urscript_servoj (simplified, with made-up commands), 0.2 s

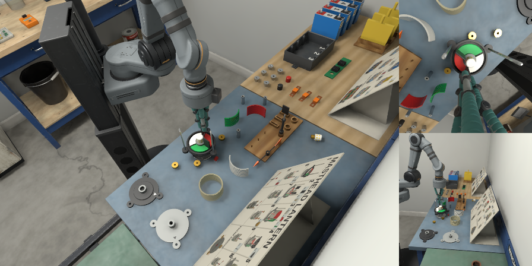R joints 38 30 8 140 -10 37 -10, 270 -306 957, 0 0 -100, -92 -40 0, 8. Torso joints 775. Base. Camera 193 -894 1667, 6 62 -78, 96 -25 -12
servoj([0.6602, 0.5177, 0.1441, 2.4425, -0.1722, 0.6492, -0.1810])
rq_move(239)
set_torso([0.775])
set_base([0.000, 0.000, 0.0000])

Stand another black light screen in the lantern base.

servoj([0.6542, 0.5271, 0.1729, 2.4580, -0.1577, 0.5965, -0.1631])
rq_move(254)
